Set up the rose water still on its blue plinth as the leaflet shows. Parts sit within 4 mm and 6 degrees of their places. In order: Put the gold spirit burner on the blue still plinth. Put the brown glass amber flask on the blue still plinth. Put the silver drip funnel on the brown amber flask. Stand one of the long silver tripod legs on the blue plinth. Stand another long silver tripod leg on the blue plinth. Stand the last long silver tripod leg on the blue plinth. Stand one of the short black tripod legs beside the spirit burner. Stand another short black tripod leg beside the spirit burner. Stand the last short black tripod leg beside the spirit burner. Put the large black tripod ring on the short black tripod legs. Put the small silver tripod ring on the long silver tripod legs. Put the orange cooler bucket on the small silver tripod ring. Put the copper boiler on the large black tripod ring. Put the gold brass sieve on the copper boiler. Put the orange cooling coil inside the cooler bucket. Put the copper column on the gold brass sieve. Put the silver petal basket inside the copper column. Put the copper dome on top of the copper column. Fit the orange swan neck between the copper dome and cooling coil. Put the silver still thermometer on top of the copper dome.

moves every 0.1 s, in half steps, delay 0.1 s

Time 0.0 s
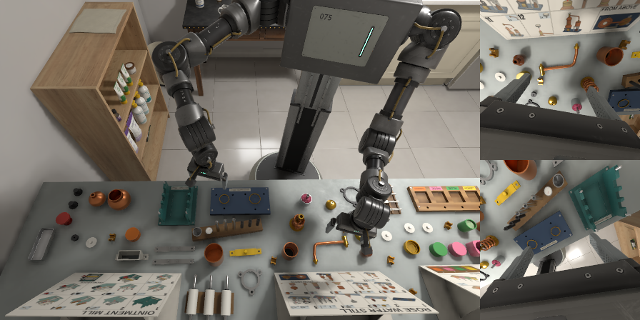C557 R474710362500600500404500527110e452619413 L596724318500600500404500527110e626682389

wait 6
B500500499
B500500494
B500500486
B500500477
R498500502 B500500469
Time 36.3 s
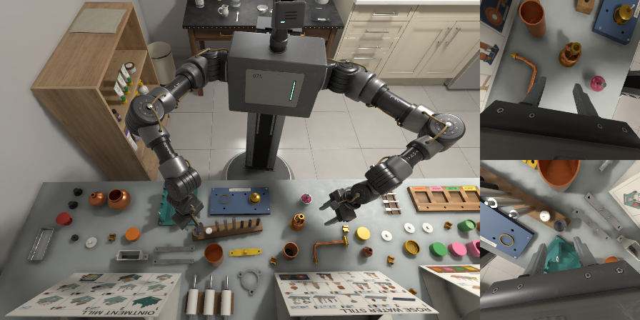C557 R458740333500600500441500419052e430642382 L590742340460592493485501599053e661655379

R507562493500468500500e516546486 L607504453499496506500e536498535
R505554495500474500500e507546491 L607506453499496506503
R500540498500482500500 L607504451499494506500
R500522500498490500500 L605504453499494506500
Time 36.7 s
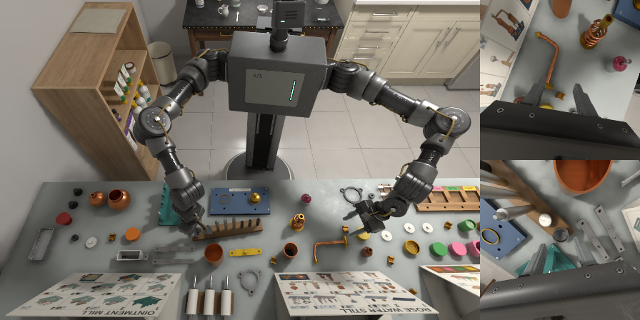C557 R459751332500600501460501408052e434651379 L612743330457590492482500598053e669655387

R500510502 L605508453497492506500
L601512452497492506500
R500500500500500500500 L591518453499494506500
R500500500 L568522460500496504500
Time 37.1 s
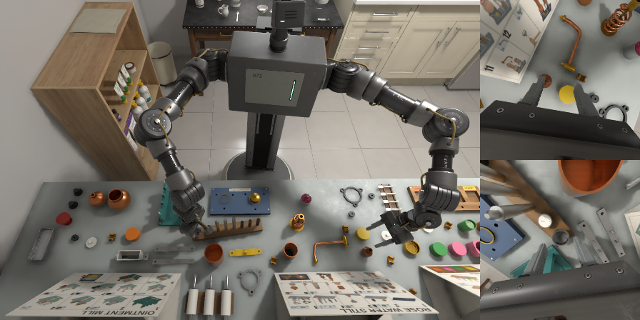C557 R459753332500600500463500407052e434653379 L634745321453587489477500597056e671658388

L538526471
L514520484
L503510494
hold
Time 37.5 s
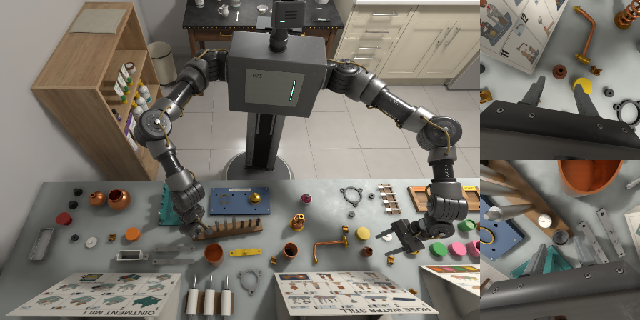C557 R459754332500600500463500407052e434653379 L641749316452587488476500597056e666661383

hold
hold
hold
L492516497
L484534496500500502500
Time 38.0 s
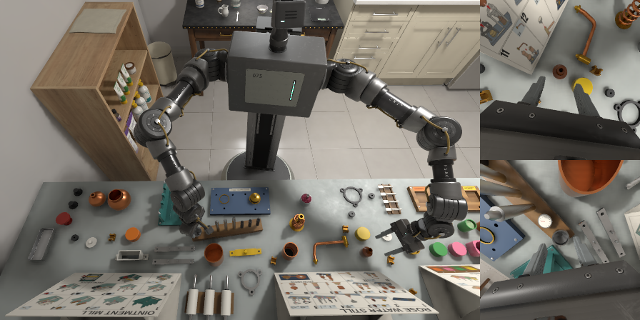C557 R459753332500600500463500407052e434653379 L641750315452587488476500597056e666662383

L474552495
L469558492
L469554492
L474542495
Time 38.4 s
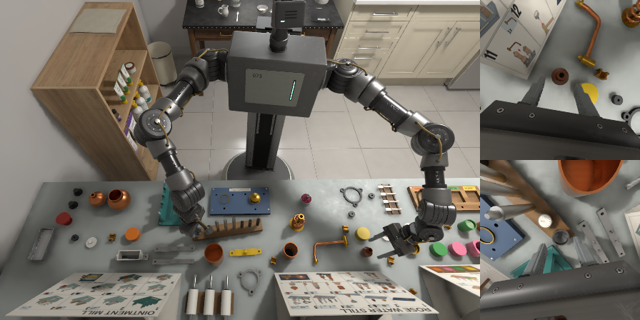C557 R459753332500600500463500407052e434653379 L636759314451586488476500597056e662668381

L482530496
L488520497
L494512499
hold
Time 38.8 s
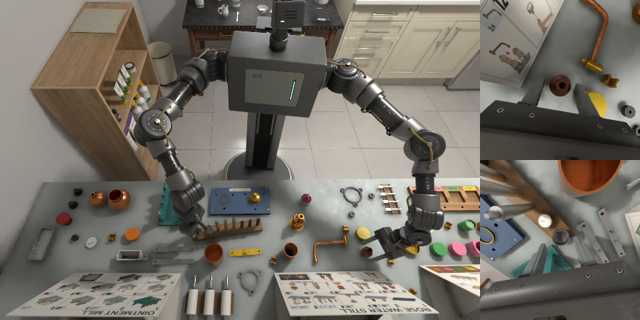C557 R459753332500600500463500407052e434653379 L632766313451586488476500597056e659673379

hold
L500498500500500500460
L500498500500500500460
L500500500500500500460
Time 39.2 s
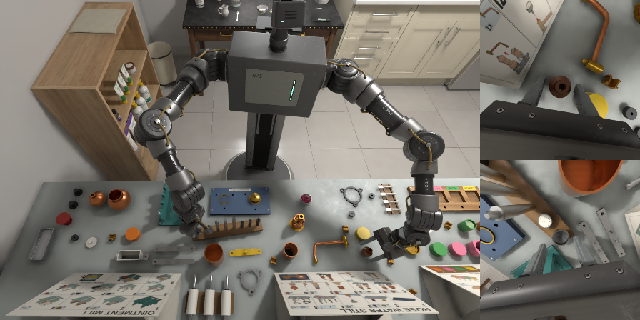C557 R459753332500600500463500407052e434653379 L632767313451586488476500597054e659673379

L500500500500500500460
L500500500500500500490
L500500500500500500490
L500500500500500500490
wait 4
L498474502
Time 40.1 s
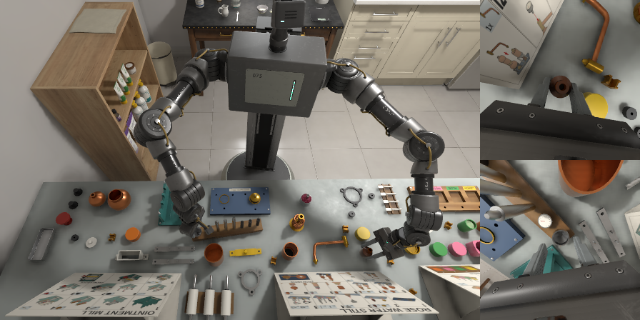C557 R459753332500600500463500407052e434653379 L632767313451586488476500597037e659673379

L492448503
L468424512e530442518
L442418525500500500500
L419424532
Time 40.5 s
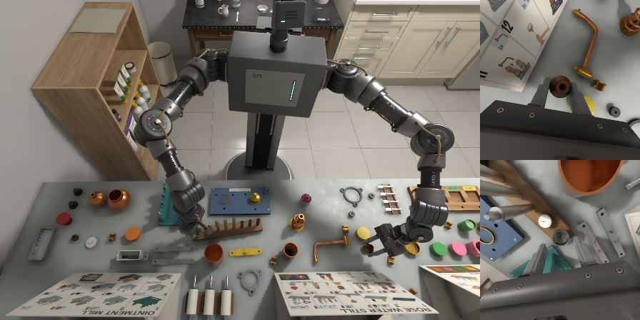C557 R459753332500600500463500407052e434653379 L628756315451586488475500597037e662667381

L409436537500500500500
L400450540
L398458540
L394464541e489486491
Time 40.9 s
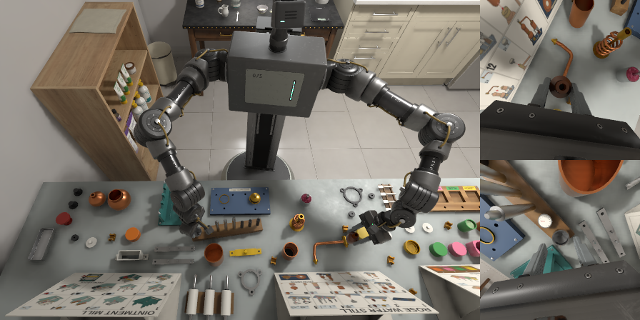C557 R459753332500600500463500407052e434653379 L609743322452587487475501597037e667660384

L392468543500498500500e482484484
L394472543
L394474543
L394478543
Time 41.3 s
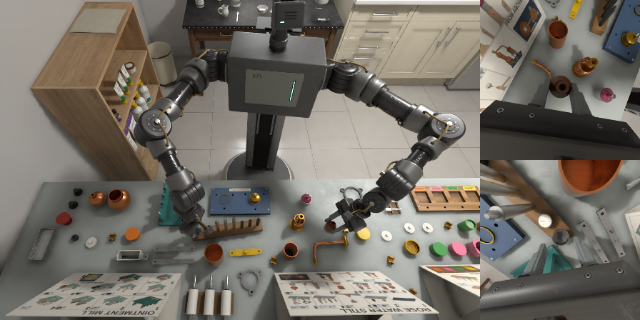C557 R459753332500600500463500407052e434653379 L587737331452587486474501596037e664657381

L392482543502500502500e452494462
L390486543e443492459
L390490545
L392496543
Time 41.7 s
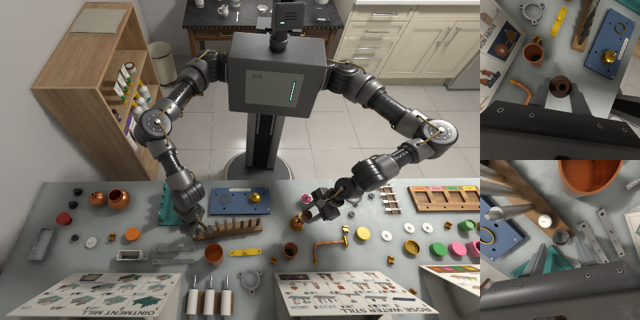C557 R459754332500600500463500407052e434653379 L564734340452587487474500596037e654656374

L390496543
L392504545
L390508545e396502459
L390512543500498500500
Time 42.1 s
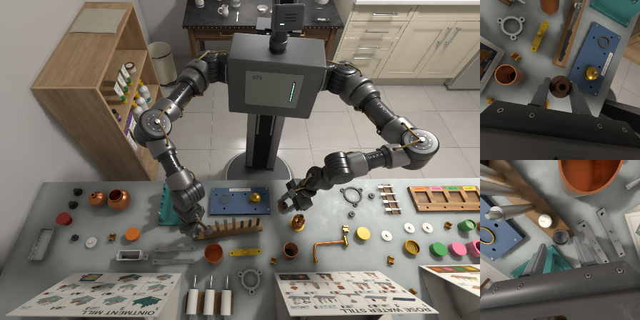C557 R459753332500600500463500407052e434654380 L541734349452587487474500596037e637657364

L392514543
L394520545
L392522543
L392526543e382522493
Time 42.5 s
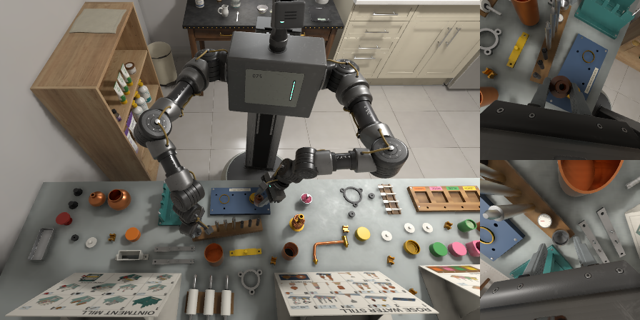C557 R459754332500600500463500407052e434653379 L519738357452587487473500596037e614659358

L394530543e383522501
L398536542e390530508
L404544540e395540517
L417556534500498502500e411546521
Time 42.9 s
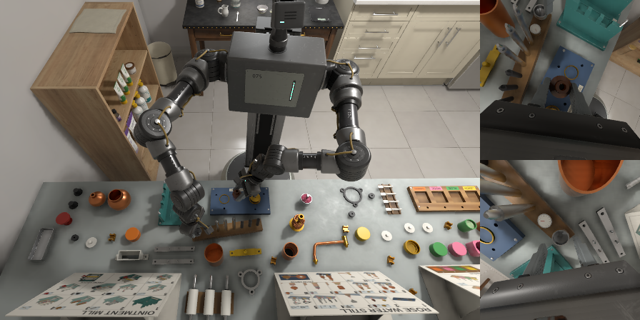C557 R459753332500600500463500407052e434653379 L497745366452587487473500596037e589664358

L436562526
L464554514
L485542506
L498522502
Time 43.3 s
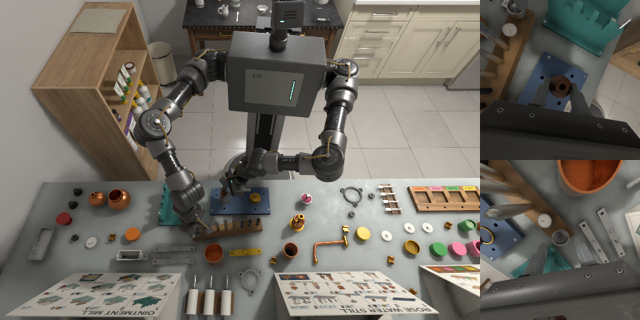C557 R459754332500600500463500407052e434653379 L485756371452587486472500596037e575674362

hold
L502500500
hold
hold
R500512498 L502508500500500498500
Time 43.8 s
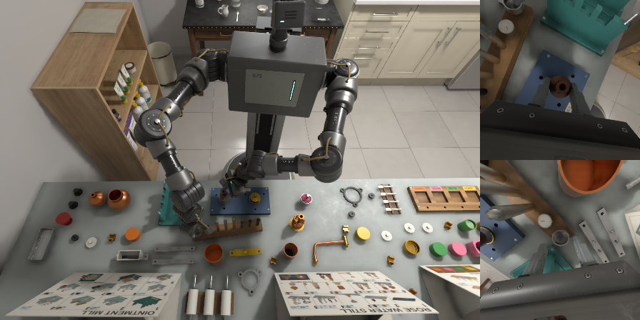C557 R459753332500600500463500407052e434653379 L485758371452586486472500596037e574677362

R500526496 L502518500
R500534498 L500522500
R500532498 L500518500
R502526500 L500510500
